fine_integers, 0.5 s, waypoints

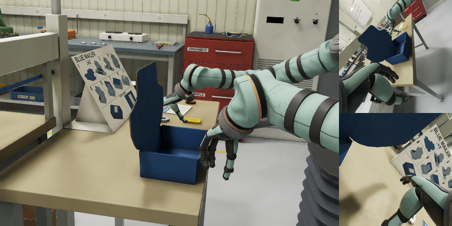R 636 -284 846, 0 -12 -99, 100 -10 2, 81, tips 13 -30 91, 18 108 91, 3 109 93. L 432 269 940, 0 0 -100, -64 77 -1, 40, tips 12 -13 105, 18 -66 105, 3 -66 105. Base. Camera 427 947 1255, 15 -94 -29, -98 -17 4
63602,-28374,84569,22572,20480,-1181,8060,1282,-2986,9060,1766,10817,9139,348,10875,9278,43237,26942,94012,-10628,29539,-85,3997,1238,-1316,10479,1802,-6582,10515,313,-6564,10531,0,0,0

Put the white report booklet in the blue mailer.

64293,-28414,83854,22940,19883,-1161,8060,1296,-3003,9048,1764,10846,9117,348,10863,9302,43041,27004,94099,-10615,29533,-87,4025,1246,-1268,10489,1800,-6522,10594,316,-6570,10527,-8,-46,1
